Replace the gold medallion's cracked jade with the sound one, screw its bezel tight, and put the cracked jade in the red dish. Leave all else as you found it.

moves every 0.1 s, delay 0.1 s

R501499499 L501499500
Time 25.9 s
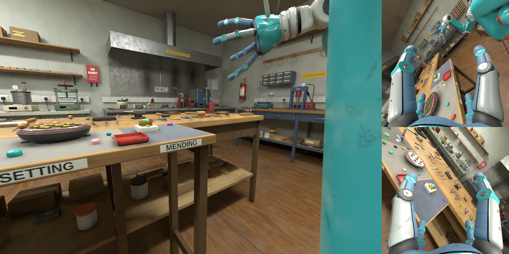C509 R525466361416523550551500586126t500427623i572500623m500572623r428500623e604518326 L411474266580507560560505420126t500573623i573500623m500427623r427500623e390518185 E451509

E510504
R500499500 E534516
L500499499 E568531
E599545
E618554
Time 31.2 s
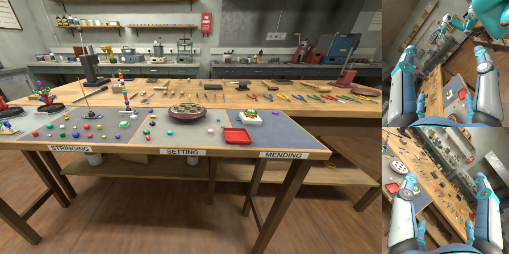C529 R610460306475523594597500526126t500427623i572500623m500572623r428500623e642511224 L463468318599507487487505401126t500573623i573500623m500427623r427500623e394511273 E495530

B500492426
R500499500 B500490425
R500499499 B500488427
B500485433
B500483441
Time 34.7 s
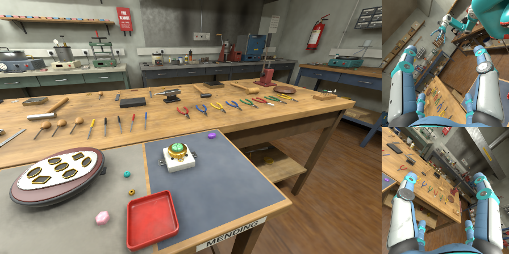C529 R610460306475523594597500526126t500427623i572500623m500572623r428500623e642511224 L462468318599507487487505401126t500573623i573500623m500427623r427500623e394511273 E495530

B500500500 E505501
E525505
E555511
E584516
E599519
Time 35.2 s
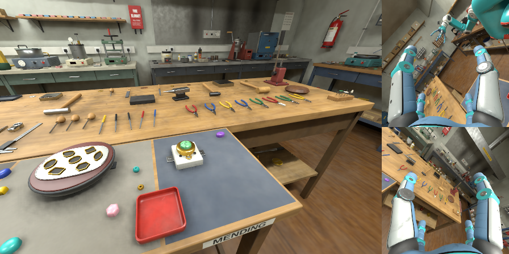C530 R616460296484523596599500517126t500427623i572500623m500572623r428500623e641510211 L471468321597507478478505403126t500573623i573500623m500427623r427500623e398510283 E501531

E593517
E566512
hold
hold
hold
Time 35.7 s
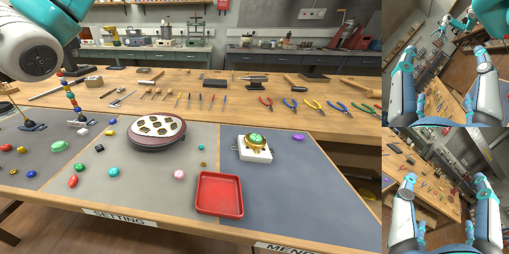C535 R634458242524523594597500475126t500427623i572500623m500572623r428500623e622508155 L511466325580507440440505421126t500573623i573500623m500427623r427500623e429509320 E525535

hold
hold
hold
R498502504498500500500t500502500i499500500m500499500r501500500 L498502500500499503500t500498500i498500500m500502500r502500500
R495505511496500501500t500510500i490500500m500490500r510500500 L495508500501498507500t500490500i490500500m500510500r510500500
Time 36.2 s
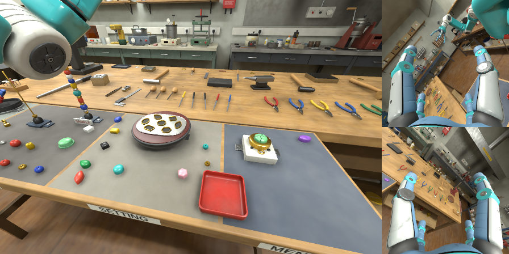C535 R634458240526523594596500473126t500427623i572500623m500572623r428500623e620508153 L513466325579507439438505421126t500573623i573500623m500427623r427500623e431509321 E526535

R490510521494499502500t500512500i488500500m500488500r512500500 L492516501501497513500t500488500i488500500m500512500r512500500
R486515530491498503500t500511500i489500500m500489500r511500500 L489523502501495519500t500489500i489500500m500511500r511500500
R484519537488498504500t500508499i490500499m500490499r510500499 L486530503502491524500t500492500i489500500m500511500r511500500
R481522541486498504500t500506500i489500500m500489500r511500500 L484534503503489527500t500494500i489500500m500511500r511500500
R479523542486498504500t500505500i489500500m500489500r511500500 L484536502503487527500t500495500i489500500m500511500r511500500
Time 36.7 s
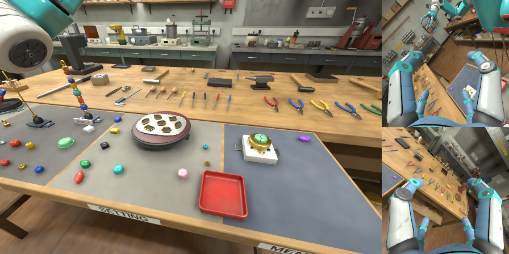C535 R628466253523537590597501475104t500441623i559500624m500559624r441500624e626498156 L508477327578531446447490416104t500559623i559500623m500441623r441500623e421505322 E526535

R479523541487498504500t500505500i488500500m500488500r512500500 L485535502503485526500t500495500i489500500m500511500r511500500
R482519533489499504500t500506500i489500500m500489500r511500500e509442516 L487528502503487520500t500494500i489500500m500511500r511500500
R486515524492499503500t500507500i496500500m500496500r504500500 L489521502503489515500t500493500i489500500m500511500r511500500
R488512520493499503500t500508500i495500500m500495500r505500500e506477522 L491519501503490513500t500492500i489500500m500511500r511500500
R487514522493498503500t500509500e510508539 L492521500504488513500t500491500i495500500m500505500r505500500
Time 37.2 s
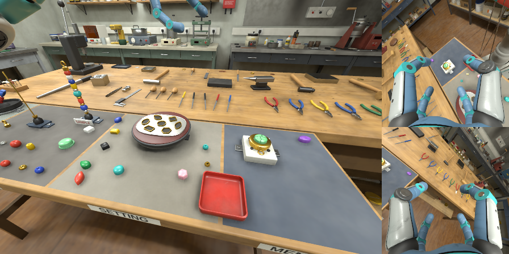C535 R619479273518558580597502477081t500450623i544500623m500544623r456500623e633470165 L501496328569565467476477406080t500550624i543500624m500457624r457500624e409499321 E526535

R482519530491497503500t500502500i491500499m500491499r509500499e511528560 L489527502505484516500t500491500i495500500m500505500r505500500
R475524536488497503500t500501500i499500500m500499500r501500500 L486534503507480518500t500492499i498500499m500502499r502500499
R470526536488497503500t500505499i493500499m500493499r507500499 L485538502508477518500t500490498i482500495m500518495r518500495
R469526533489497503500t500504500i502500500m500502500r498500500 L484537501509476517500t500496500i498500500m500502500r502500500
R468527530489498503500i502500500m500502500r498500500 L485537501510475515500t500491498i487500497m500513497r513500497
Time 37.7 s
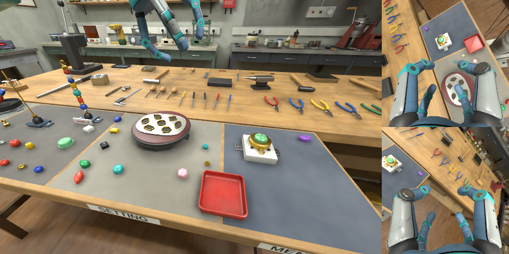C535 R608490289511572568598504480069t500457623i539500623m500539623r461500623e637479196 L494513330552586495514486402057t500537623i533500623m500467623r467500623e402495319 E526535

R467528527490498503500 L486536502512476513500t500500501i507500502m500493502r493500502
R464529524491498502500 L487532502511478510500
R462529519492498502500 L489526501510482507500
R460529513494498502500 L493517500507488504500
R458529508495498502500 L496509499504493502500
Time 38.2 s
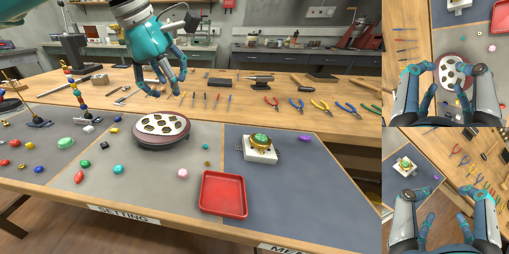C535 R589507303505584554598505483067t500460623i540500623m500540623r460500623e629487223 L486532332526592529553512416054t500534623i533500623m500467623r467500623e402499318 E526535

R458528506496498501500 L498503499502497501500
R458528506496498501500
R460529507494498501500
R462529509491498501500
R465529511488499500500
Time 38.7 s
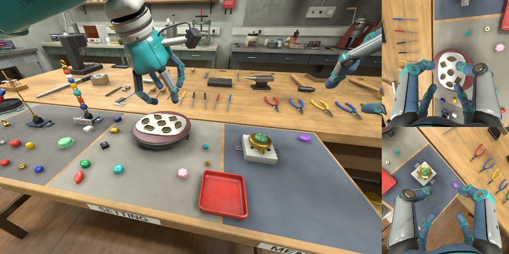C535 R566525308501589545599506486067t500460623i540500623m500540623r460500623e616497238 L485535332522591534558516420055t500534623i534500623m500466623r466500623e403501318 E526535

R469529513486499500500e468503528
R473527515484499500500 Le501505498
R476526516483499500500
R479525516483499500500e462495526
R483521515485500500500e464493522 L499499500
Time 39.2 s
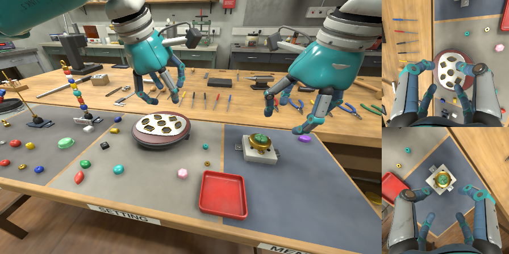C535 R550541315500598518599502486067t500460623i540500623m500540623r460500623e598499253 L485535332523591534558516420055t500534623i534500623m500466623r466500623e403502318 E526535

R488515511489500500500
R492509506493500500500
hold
hold
R501498500
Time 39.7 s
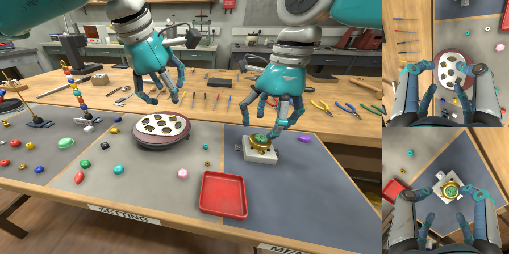C535 R544549320500600500599500486067t500460623i540500623m500540623r460500623e584497261 L485535333523591534558516420055t500534623i534500623m500466623r466500623e403502318 E526535

R500499500500500500500
hold
hold
hold
hold
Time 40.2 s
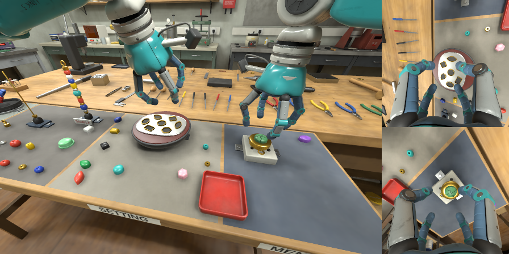C535 R544550320500600500599500486067t500460623i540500623m500540623r460500623e584497261 L485535333523591534558516420055t500534623i534500623m500466623r466500623e403502318 E526535

R500497499 L500498498
R500497498 L500497498
hold
hold
hold
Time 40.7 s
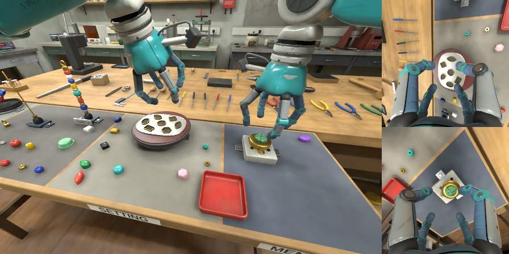C535 R544549320500600500599500486067t500460623i540500623m500540623r460500623e584497261 L485535332523591534558516420055t500534623i534500623m500466623r466500623e403502318 E526535

Re503492502
Re506481504
R499499499e505477505
Re503477505
Re502476505
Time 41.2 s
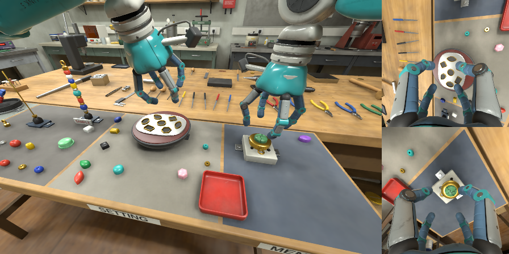C535 R544549320500600500599500486067t500460623i540500623m500540623r460500623e586491262 L485535332523591534558516420055t500534623i534500623m500466623r466500623e403502318 E526535

R500499498e501475505
Re500475504
hold
hold
hold
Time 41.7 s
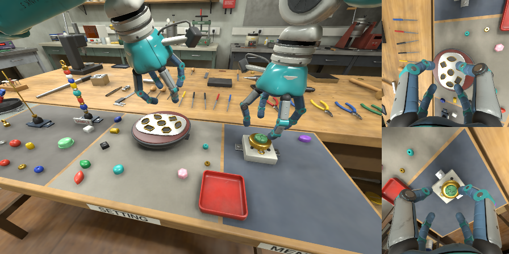C535 R544549320500600501599500486067t500460623i540500623m500540623r460500623e587479264 L485535332523591534558516420055t500534623i534500623m500466623r466500623e403502318 E526535

hold
R501504501t500503500i497500500m500497500r503500500
R502510503t500511498i485500497m500485497r515500497
R503516505t500504499i494500499m500494499r506500499
R504521506t500513497i482500496m500482496r518500496e491511502
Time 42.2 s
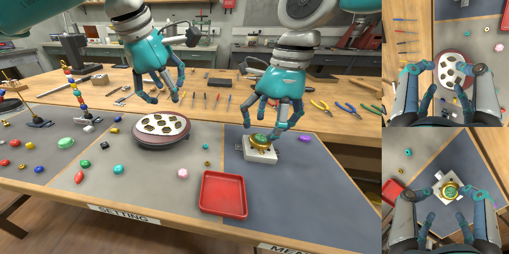C535 R545551321500600500599500486061t500463623i537500623m500537623r463500623e586480264 L485534332523591534558516420055t500534623i534500623m500466623r466500623e403502318 E526535

R504521505t500496501i506500502m500506502r494500502
R502518503500500500500i507500502m500507502r493500502
R501515501
R500510500
R500504500i502500500m500502500r498500500
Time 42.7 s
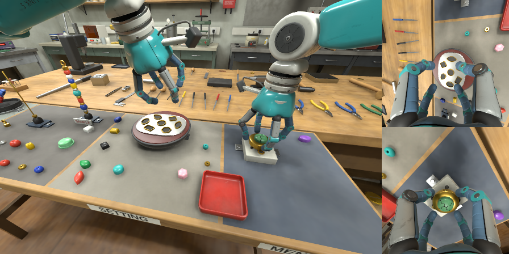C535 R547562323500600500599500486058t500464623i535500623m500535623r465500623e582487264 L485535332523591534558516420055t500534623i534500623m500466623r466500623e403502318 E526535

hold
hold
Rt500504500i495500500m500495500r505500500
Rt500512500i488500500m500488500r512500500
Rt500509498i487500497m500487497r513500497
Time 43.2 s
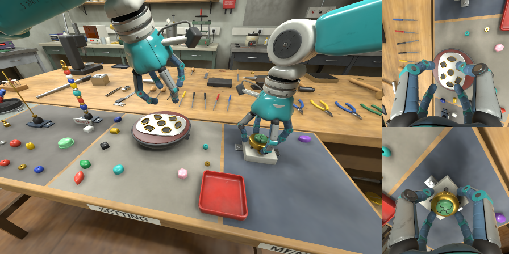C535 R547564323500600500599500487060t500464623i537500623m500537623r463500623e581488264 L485535332523591534558516420055t500534623i534500623m500466623r466500623e403502318 E526535

R500499499t500521492i471500487m500471487r530500487
Rt500530484i459500474m500459474r541500474
Rt500532481i457500470m500457470r544500470
R500498499500498500500i458500472m500458472r543500471
R500498499500484500500t500531482
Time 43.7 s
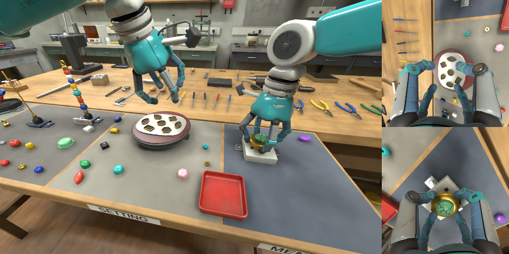C535 R547564323500600500599500487045t500471622i529500622m500529622r471500622e581488264 L485535332523591534558516420055t500534623i534500623m500466623r466500623e403502318 E526535

R500498499501468500500
R500498499501456501500
R500498499501448501500e500497501
R500498500501445500500
R494497501501441501500i454500470m500464475r535500477
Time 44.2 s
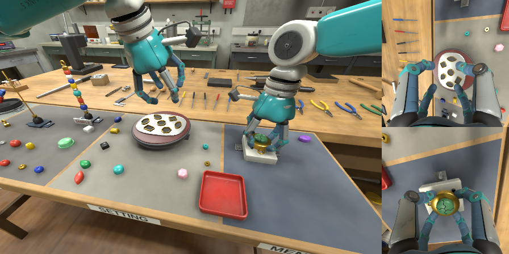C535 R548564323500600500590500544044t500467622i533500622m500525622r475500621e582488264 L485535332523591534558516420055t500534623i534500623m500466623r466500623e403502318 E526535

R490498497500440501500t500541480i455499470m501474483r532499479
R489498493500440501500m500471478r535500474e498499501
R492498492500441501500t500541480m500469476r536500473e498498502
R494498491499442501500m500469477r536500474e500500500
R495498490499443500500
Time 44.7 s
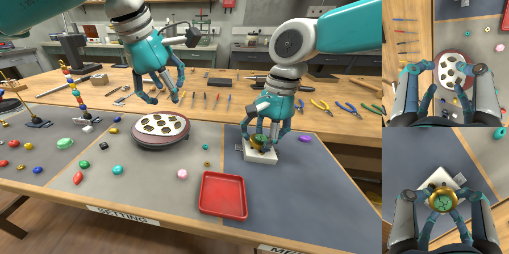C535 R548563325500600501505499600044t500462623i531500623m500519619r477500621e581487264 L485535332523591534558515420055t500534623i534500623m500466623r466500623e403502317 E526535

R497499489500444500500
R500499489500444500500e504499499
R502499489499444500500e504498499
R504499490499444500500e504499499
R506498491500445500500e506499499
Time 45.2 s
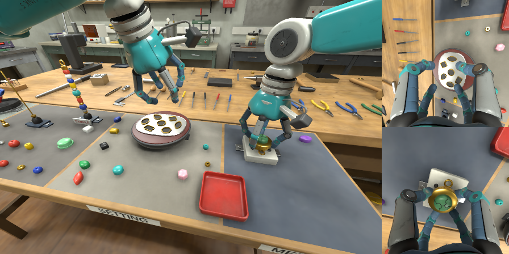C535 R545563325499600501415499553044t500462623i531500623m500519619r476500621e580487264 L485535332523591534558515420055t500534623i534500623m500466623r466500623e404502317 E526535

R508498493500445500500e506499498
R509498494500445500500e506500498
R510498496501445500500e507499498
R510498498501445500500e505499499
R510498501501445500500e504499499 L501499499
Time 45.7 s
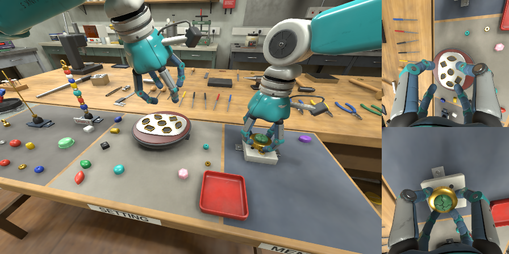C535 R544564323499600500412499453044t500462623i531500623m500519619r477500621e581487265 L485535332523591534558516420055t500534623i534500623m500466623r466500623e404502318 E526535

R510498503501446500500e503500499
R509498504501450500500e502500500
R508498506501457501500e501499500
R507498508501474501500
R505498508501491500500
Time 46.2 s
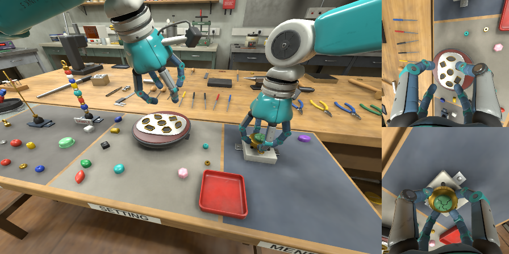C535 R546564322500600499487499401044t500462623i531500623m500519619r477500621e582487265 L485534332523591535558516420055t500534623i534500623m500466623r466500623e403502318 E526535

hold
hold
Rt500532487i463500480m500475484r530500482
Rt500512498i486500496m500490496r511500496
Rt500499500i501500500m500501500r499500500
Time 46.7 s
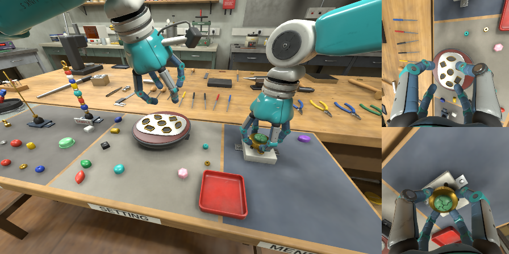C535 R546564322500600499496499400044t500463623i532500623m500520620r476500621e582487265 L485535332523591535558516420055t500534623i534500623m500466623r466500623e403502318 E526535

Rt500498500i502500500m500501500r499500500
Rt500495500i502500500m500500499r498500499
Rt500496500r500500499
Rt500501500i501500500
Rt500504500m500494498
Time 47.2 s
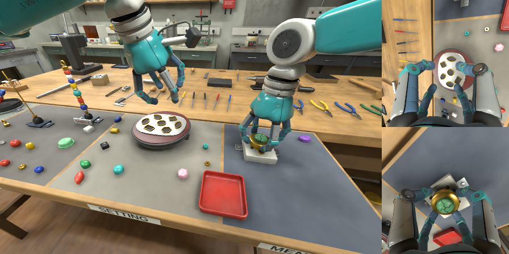C535 R546563323500600499495499400055t500459623i535500623m500528621r471500622e581487265 L485535332523591534558516420055t500534623i534500623m500466623r466500623e403502318 E526535

Rm500493498r503500499
Rm500492497
Rm500491497
Rm500490497r504500499
Rm500490497
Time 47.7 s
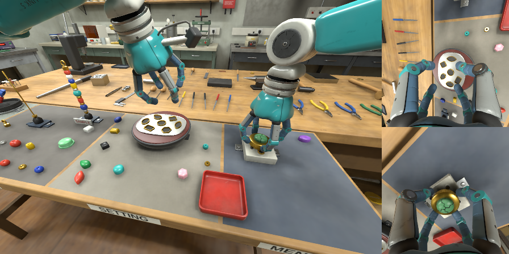C535 R546563323500600499495499400051t500463623i535500623m500528621r471500622e581487265 L485535332523591534558516420055t500534623i534500623m500466623r466500623e403502318 E526535

Rt500498500i503500500m500492497r501500500
Ri504500500m500502500r493500501
R503498502m500506501r490500501
R503497502m500508501r489500501
R501496501500503500500m500508501r494500500
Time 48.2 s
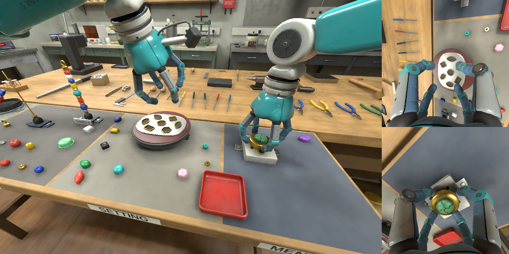C535 R547563323500600500495500400056t500461623i538500623m500530621r467500622e581486265 L485535332523591534558516420055t500534623i534500623m500466623r466500623e403502318 E526535

R499497499500516500500m500507501r497500500
R499498499500532500500
R500499499500545499500
R500499499499552499500
R499499499499554500500e499498501
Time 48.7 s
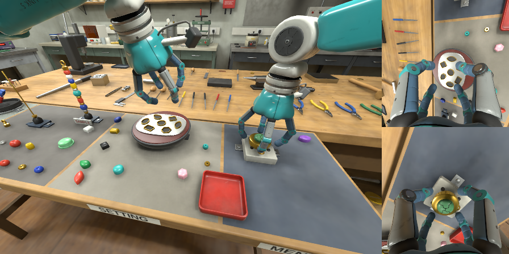C535 R547563323500600500454500411064t500461623i539500623m500539623r461500623e582487264 L485535332523591534558516420055t500534623i534500623m500466623r466500623e403502318 E526535

R499498499500555499500
R500498499500555499500
R500498499499555500500
R500499499499556500500
R499499500499556499500e498499500
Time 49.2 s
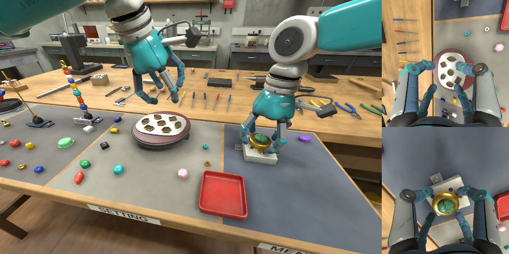C535 R547563323500600500400500494065t500461623i539500623m500539623r461500623e582487264 L485535332523591534558516420055t500534623i534500623m500466623r466500623e403502318 E526535

R499499499499555499500
R499498499500555499500
R500499499500555499500
R500499500499555500500e499499500
R499500499499556500500
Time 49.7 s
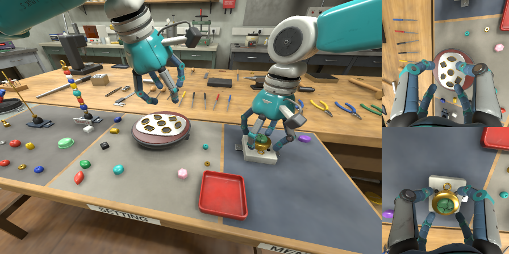C535 R547563323500600500445500583065t500461623i539500623m500539623r461500623e582487264 L485535332523591534558516420055t500534623i534500623m500466623r466500623e403502318 E526535

R500499499500556499500
R500499499500555499500
R500499499499555500500e500499500
R499500499499556500500
R500499500500556499500
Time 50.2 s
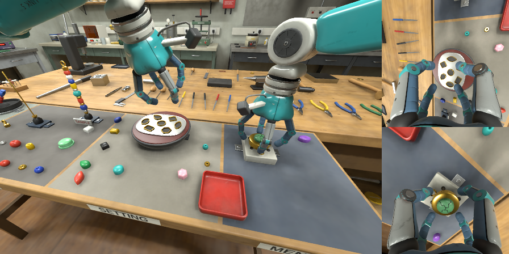C535 R547563323500600500544500590065t500461623i539500623m500539623r461500623e581487264 L485535332523591534558516420055t500534623i534500623m500466623r466500623e403502318 E526535

R500500499500555499500
R500499499499554500500e500501500
R499499499499551500500
R499499500500544499500
R500499499500526499500
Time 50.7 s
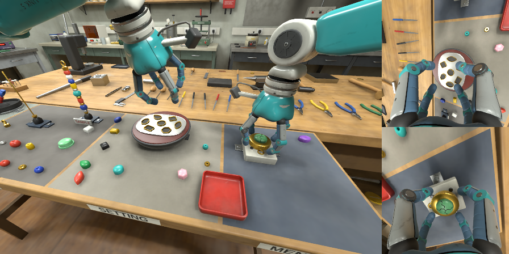C535 R547564323500600500600500510065t500461623i539500623m500539623r461500623e581488264 L485535332523591534558516420055t500534623i534500623m500466623r466500623e403502318 E526535

R500499499500509500500
hold
hold
R500498499t500504500i496500500m500496500r504500500
R500498498t500512500i488500500m500488500r512500500
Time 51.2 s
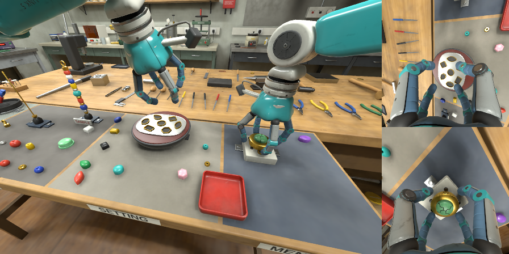C535 R547564323500600500599500486065t500461623i539500623m500539623r461500623e581488264 L485535332523591534558516420055t500534623i534500623m500466623r466500623e403502318 E526535

Rt500511500
R500498499500497500500t500508498i487500497m500487497r513500497
R500498499500484500500t500519492i473500487m500474488r526500488
R501499499500468500500t500530484i460500474m500461476r539500476e499497501
R501498500501456500500t500530484i460500474m500462476r539500476
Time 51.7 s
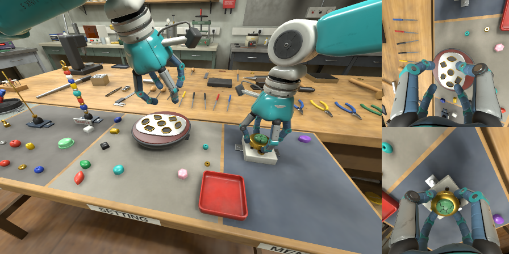C535 R547564323500600500600500497047t500469623i530500623m500529622r470500622e582488264 L485535332523591534558516420055t500534623i534500623m500466623r466500623e403502318 E526535

R501497500501448500500t500530483i460500474m500462476r539500475
R501497500501445501500
R501498501501445501500i460500474e499498501
R501497501501445500500t500530483i459500473m500461475r539500475
R501497501501445500500
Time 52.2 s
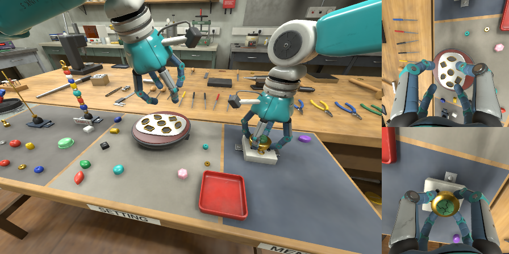C535 R547564323500600500561500579045t500470622i529500622m500528622r471500622e581487264 L485535332523591534558516420055t500534623i534500623m500466623r466500623e403502318 E526535

R501498501501445501500
R501498502501444501500e499498500
R500497502501444501500
R500497502501445500500
R500498502501445501500
